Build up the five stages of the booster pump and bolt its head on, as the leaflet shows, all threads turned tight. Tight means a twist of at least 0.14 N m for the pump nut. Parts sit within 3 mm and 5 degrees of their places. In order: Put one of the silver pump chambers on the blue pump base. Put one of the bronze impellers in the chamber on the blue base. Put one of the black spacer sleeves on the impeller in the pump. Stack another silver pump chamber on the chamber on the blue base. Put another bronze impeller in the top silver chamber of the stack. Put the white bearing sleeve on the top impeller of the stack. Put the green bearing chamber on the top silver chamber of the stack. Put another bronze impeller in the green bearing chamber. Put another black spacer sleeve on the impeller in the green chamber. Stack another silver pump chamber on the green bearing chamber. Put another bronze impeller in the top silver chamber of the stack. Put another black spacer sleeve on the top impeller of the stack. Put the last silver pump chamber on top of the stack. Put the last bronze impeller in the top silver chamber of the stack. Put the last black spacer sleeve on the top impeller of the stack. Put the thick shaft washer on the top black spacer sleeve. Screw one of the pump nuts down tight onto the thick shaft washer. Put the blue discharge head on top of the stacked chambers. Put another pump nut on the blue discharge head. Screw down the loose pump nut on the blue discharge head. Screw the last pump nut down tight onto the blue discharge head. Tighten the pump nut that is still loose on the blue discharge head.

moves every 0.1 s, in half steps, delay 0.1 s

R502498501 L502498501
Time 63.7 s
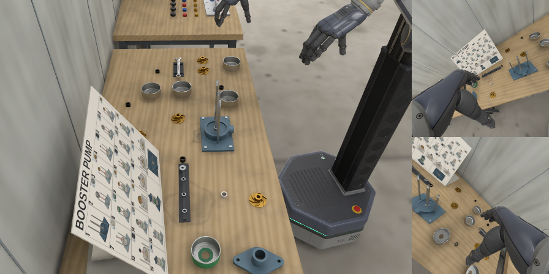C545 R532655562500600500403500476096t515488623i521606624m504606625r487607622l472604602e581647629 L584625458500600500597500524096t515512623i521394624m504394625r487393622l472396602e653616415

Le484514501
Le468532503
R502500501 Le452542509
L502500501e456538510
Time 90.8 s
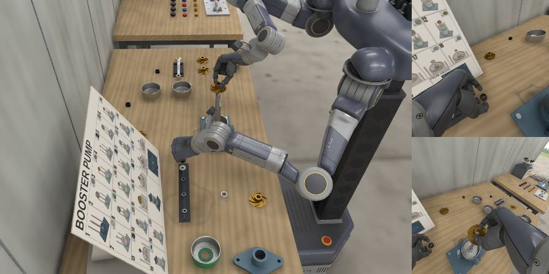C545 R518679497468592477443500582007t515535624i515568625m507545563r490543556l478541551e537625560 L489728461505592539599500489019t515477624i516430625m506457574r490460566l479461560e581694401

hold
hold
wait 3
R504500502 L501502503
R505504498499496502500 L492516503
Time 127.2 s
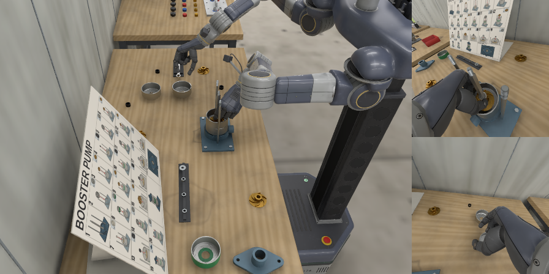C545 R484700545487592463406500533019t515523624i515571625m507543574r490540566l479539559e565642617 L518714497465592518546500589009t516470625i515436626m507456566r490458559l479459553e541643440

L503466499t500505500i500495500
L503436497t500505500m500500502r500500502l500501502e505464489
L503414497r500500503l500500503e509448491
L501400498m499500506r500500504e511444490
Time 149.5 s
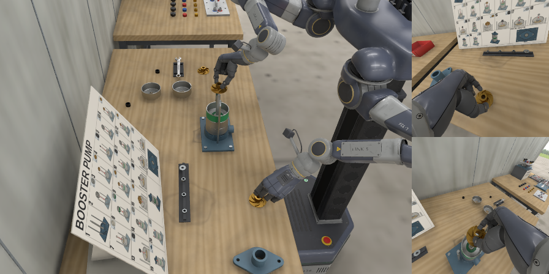C545 R518679497468592478443500582009t516530624i515563625m507545563r489543556l478542551e537623560 L552726420476592531578500562019t515477625i515430625m506456574r490460566l479461559e643644381

R503514503500492500500
R503520503
R501522503
R501522503
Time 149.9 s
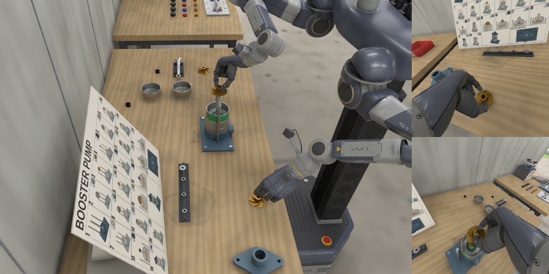C545 R518682497469592477440500580009t516530624i515563625m507545563r489543556l478542551e537624561 L552726421476592531578500562019t515477625i515430625m506456574r490460566l479461559e643644381

R501520503
R504520502
R504520502t500509498
hold
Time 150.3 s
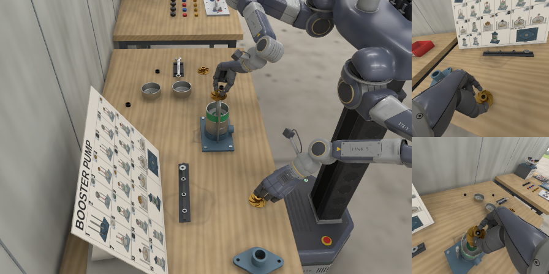C545 R518687497469592477440500580009t516530624i515563625m507545563r489543556l478542551e536627561 L552726420476592531578500562019t515477625i515430625m506456574r490460566l479461559e643644381

R503504503
hold
hold
R501532503498498499500e497510501
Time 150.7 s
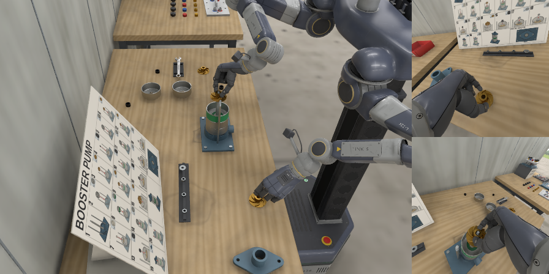C545 R518688497469592477440500580009t516529624i516563625m507545563r489543556l478542551e536628561 L552726420476592531578500562019t515477625i515430625m506456574r490460566l479461559e643644381

R501562503498496499500e494528495
R503580503500494500500e491542491
R502586501501494498500e491542491
R502576501501494498500e494536489
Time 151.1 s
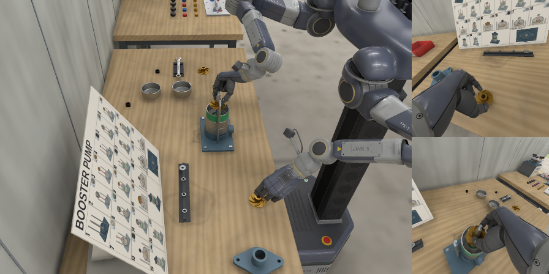C545 R518699498468592475438500578009t517529624i516562625m507545563r489543556l478542551e535632560 L552726421476592531578500562019t515477625i515430625m506456574r490460566l479461559e643644381

R502556501
R502544501
R502538501
R502528501t498510497
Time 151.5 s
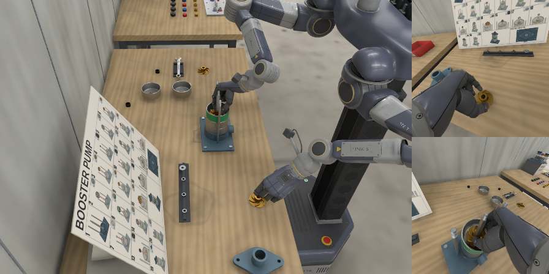C545 R518709497469592475436499577009t517529624i516562625m507545563r489543556l478542551e534638559 L552726421476592531578500562019t515477625i515430625m506456574r490460566l479461559e643644381

hold
hold
R501514503t499507498i501493498
R502508501t500503500i500498500
R502504501t500499500i500501500
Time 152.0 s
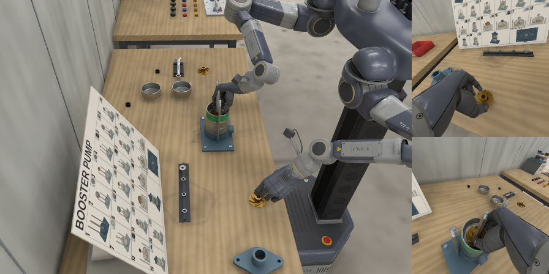C545 R518709497469592475436499577009t517529624i516562625m507545563r489543556l478542551e534639559 L552726421476592531578500562019t515477625i515430625m506456574r490460566l479461559e643645381

R502496501t500498500i500502500
R501470503t500496500i500503500e504480502
R501440503i500502500e506462511
R502416501i500503500m500499502r500499502l500500501e509452513
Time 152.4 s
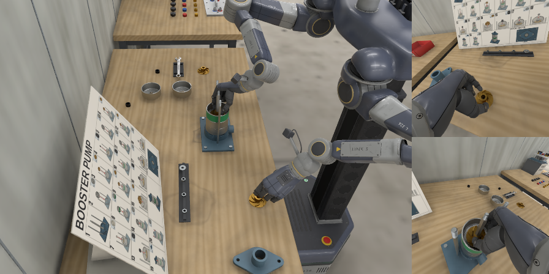C545 R518707497470592475436500577012t517527624i516565625m507545563r489543556l478542551e534637559 L552726420476592531578500562019t515477625i515430625m506456574r490460566l479461559e643644381

R504402502t499498500i500504500m500499506r500499504l501498503e512446517
R503396503m500498507l501498506e515448516
R500400504t498498501i499503501m500499507r500499506l500499503e517450516
R491414516m499500506l500500502e518458528
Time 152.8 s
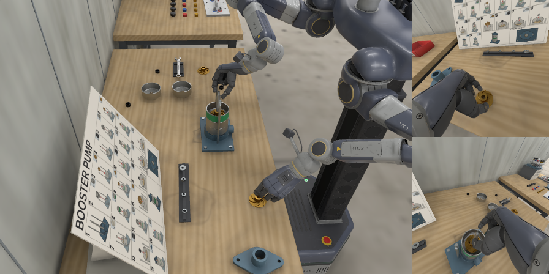C545 R518686497470592475436500577016t516524624i516569625m507543568r490542559l478540554e537626563 L552726420476592531578500562019t515477625i515430625m506456574r490460566l479461559e643644381

R480436533500498500500r500500503l500500502e517472543
R468482556r500500502e515492562
R458524573r500500502e515512577
R452544579m500501501l501500502e517524578
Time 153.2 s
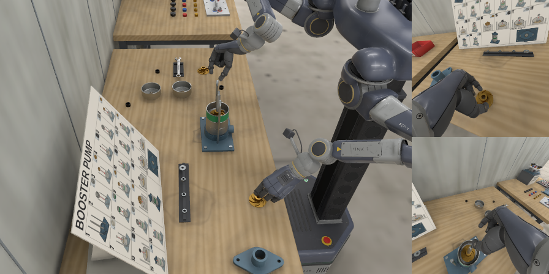C545 R513673504470592475436500577019t515523625i515571626m506543573r490541563l478540557e540620572 L552726420476592531578500562019t515477625i515430625m506456574r490460566l479461559e643644381

R452544579500498500500r500500502e522524576
R452544579e526524573
R452544579r500499501l500499501e528524568
R453544578e529526562
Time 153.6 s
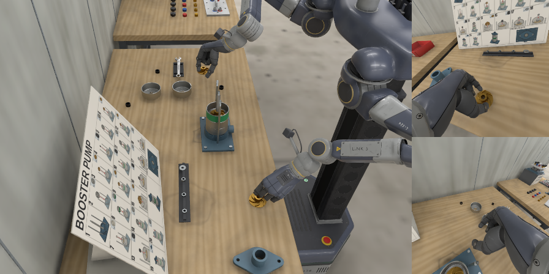C545 R502683521471592475435500576019t515523625i515571626m506544574r490541566l479540559e545625589 L552726421476592531578500562019t515477625i515430625m506456574r490460566l479461559e643644381

R452544579499498502500e531528556
R452544579l501500500e533524553
R452542579e530524545
R452542579500500500500e528526539
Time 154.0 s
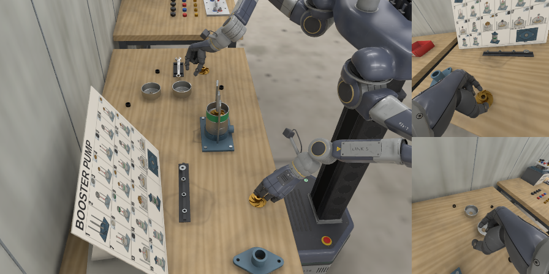C545 R491693538471592474434500575019t515523625i515571626m506544574r490540566l478539560e552630602 L552726421476592531578500562019t515477625i515430625m506456574r490460566l479461559e643644381

R453542578e526528534
R453544578500498500500e522530528
R453542578e521526525
R453542578e516526518
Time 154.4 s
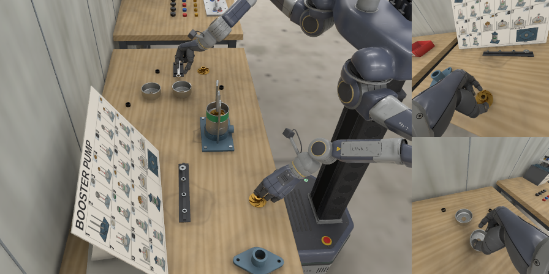C545 R480703556472592474433501574019t515523625i515571626m506544574r490540566l479539560e558637610 L552726421476592531578500562019t515477625i515430625m506456574r490460566l479461559e643644381

R451544577499500502500e511532514
R451544578e508530510
R452542579e506532507
R453542578500498500500e498528499
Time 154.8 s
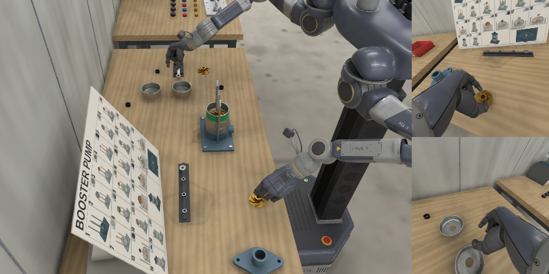C545 R469713573471592473433501574019t515523625i515571626m506544574r490540566l479539560e561643613 L552726421476592531578500562019t515477625i515430625m506456574r490460566l479461559e643644381

R454542576
R453540573
R455538569501500503500
R465532557e487526485
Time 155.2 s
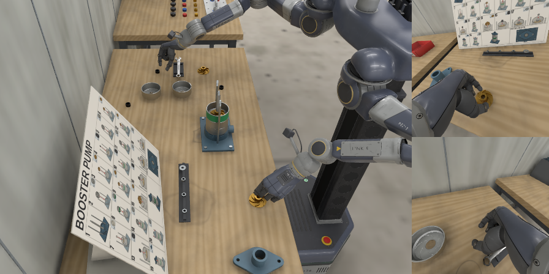C545 R458723590472592473432501573019t515523625i515571626m506544574r490540566l479539560e560650613 L552726421476592531578500562019t515477625i515430625m506456574r490460566l479461559e643644381

R477522540
R489508519500500500500
R497500505
hold
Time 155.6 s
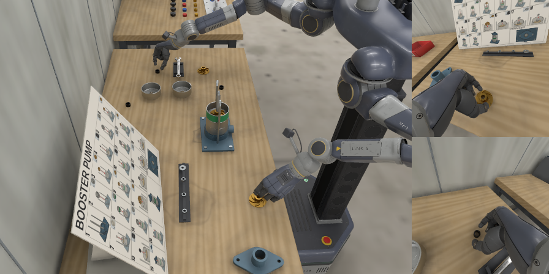C545 R452728599472592473432501573019t515523625i515571626m506544574r490540566l479539560e558655610 L552726421476592531578500562019t515477625i515430625m506456574r490460566l479461559e643644381

hold
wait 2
R501500498
R502500496
hold
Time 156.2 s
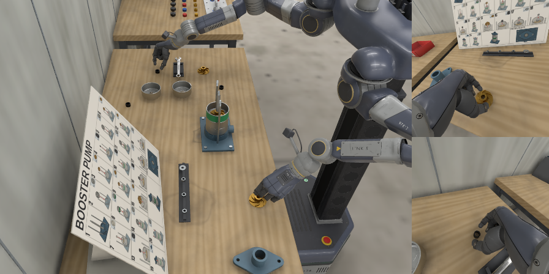C545 R452728599472592473432501573019t515523625i515571626m506544574r490540566l479539560e558655610 L552726421476592531578500562019t515477625i515430625m506456574r490460566l479461559e643644381

hold
hold
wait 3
R495516506
R490532513t500506500i500494500
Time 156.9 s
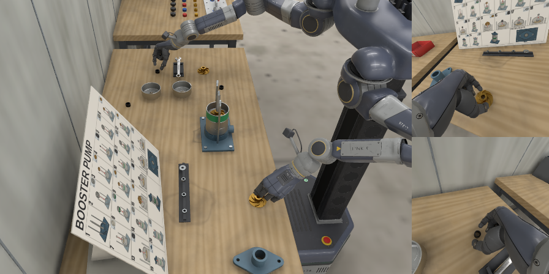C545 R452729599472592473432500573019t515523625i515571626m506544574r490540566l479539560e558655610 L552726421476592531578500562019t515477625i515430625m506456574r490460566l479461559e643644381

R493536510
R500530504t500506500i500493500
R502516501t500506500i501493500
Rt500505500i501493500
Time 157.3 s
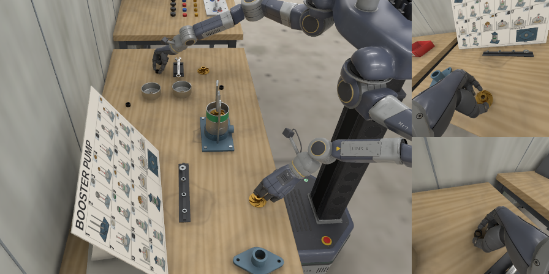C545 R450736601472592473432501573010t515529625i515565626m506544574r490540566l479539560e556660608 L552726421476592531578500562019t515477625i515430625m506456574r490460566l479461559e643644381

Rt500506500i501493500
Rt500505498i500495498
Rt500509497i501491497m500500498r500501498l500500498
Rt501513495i502487495m500500497r500500497l501500497
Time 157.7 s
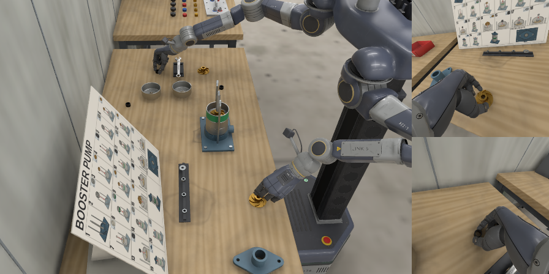C545 R450736601472592473432501573008t515530625i515562626m506544574r490540566l479539560e556661608 L552726421476592531578500562019t515477625i515430625m506456574r490460566l479461559e643644381

R503494499i502488496
R504470495t501514496i502487496m500500497r500500497l501501497e501478507
R509442486t500510498i501491498m500500497r500500497e507458514
R527436460t500507499i501494499m500500497l500500498e517448521
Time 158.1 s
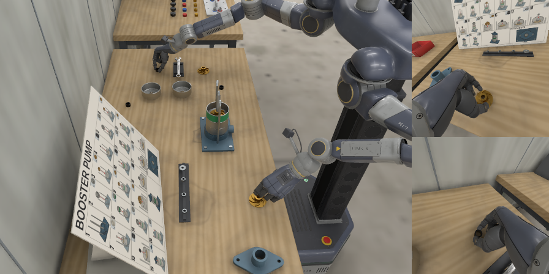C545 R451732600472592473432500573007t515531624i516561626m506544571r490540563l479540556e556659608 L552726421476592531578500562019t515477625i515430625m506456574r490460566l479461559e643644381

R545442435500502500500i501493498m500500497r500500497l500500498
R554452421500504500500m500500497r500501498l500501498
R555456415500504500500t501509498i501491497m500500497e509468509
R555458415500504500500t501511497i501491497r500501498l500501499e502466501
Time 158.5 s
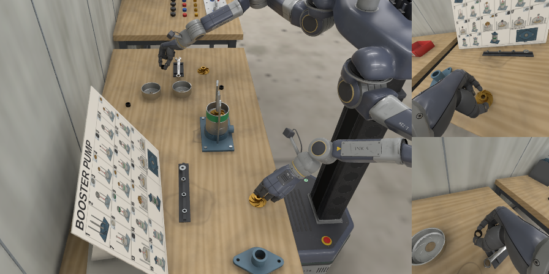C545 R460720586471592474433500574008t515530625i516561626m506544567r490540560l479540553e560649613 L552726421476592531578500562019t515477625i515430625m506456574r490460566l479461559e643644381

R555460415t501512497i501490497m500500497r500501498l500501499e497470497
R555460413498502499500t502513496i502489496r500501498l500501498e490472489
R555458415498504499500t502514496i502487496r500501498e485474484
R556458416m500501499e482476481
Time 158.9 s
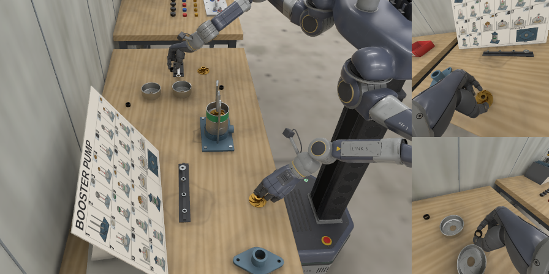C545 R472711567470592474435500576007t515531625i516561626m506544564r490542558l478542552e560642612 L552726421476592531578500562019t515477625i515430625m506456574r490460566l479461559e643644381

R557458414500502500500t501513496r500501499e477476474
R555460413500504500500e469480466
R555460415e467480461
R555460415499504497500e466478455
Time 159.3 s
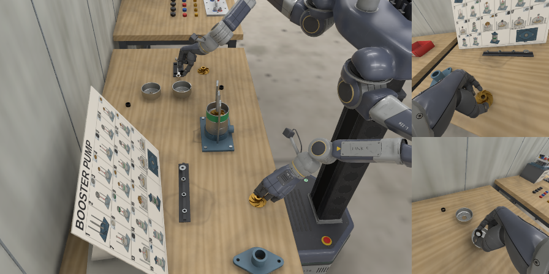C545 R484702549469592475437499578007t515531624i515562626m506545563r490542556l478542551e555636607 L552726421476592531578500562019t515477625i515430625m506456574r490460566l479461559e643644381

R556458416e463482447
R556458416500504500500e462480443
R556460418e463482437
R554460417500502500500e464486430
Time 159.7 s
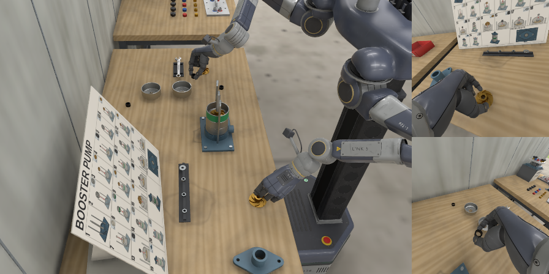C545 R496693530468592476440500580007t515531624i515562626m506545563r490542556l478542551e547632596 L552726421476592531578500562019t515477625i515430625m506456574r490460566l479461559e643644381

R554460417498504499500e465486422
R556460418e471484416
R556460418501502498500t501510497i502488496m500500499e474486413
R554462421501504498500t501509498i502489497e479488411
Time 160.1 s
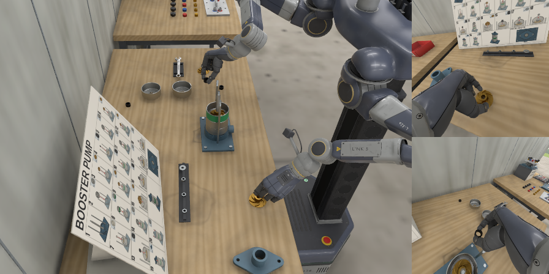C545 R508684511468592477441500581007t515531624i515562626m506545563r490542556l478542551e540628579 L552726421476592531578500562019t515477625i515430625m506456574r490460566l479461559e643644381

R549466428t501508498i502490497e488488417
R534488450500502500500t501506498i501493498m500499502r499500501l500500501
R522508472t501507498m500499503l501499502
R510512492m500499503r500499502
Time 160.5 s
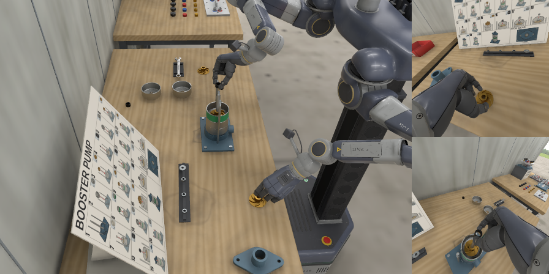C545 R517680497468592478443500582008t515530625i516561626m506545563r490542557l478542552e537626562 L552726420476592531578500562019t515477625i515430625m506456574r490460566l479461559e643644381

Rm500500502
R501500503
hold
hold
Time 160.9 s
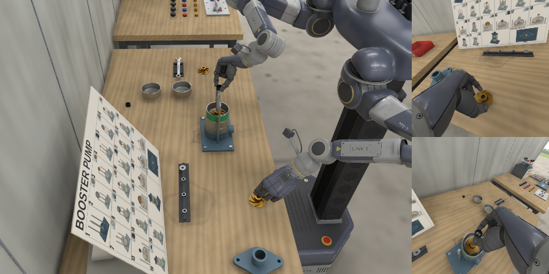C545 R518681497468592478443500582008t515530624i516561626m506544566r490542559l479541553e536627560 L552726421476592531578500562019t515477625i515430625m506456574r490460566l479461559e643644381

hold
hold
R502500505
hold
hold
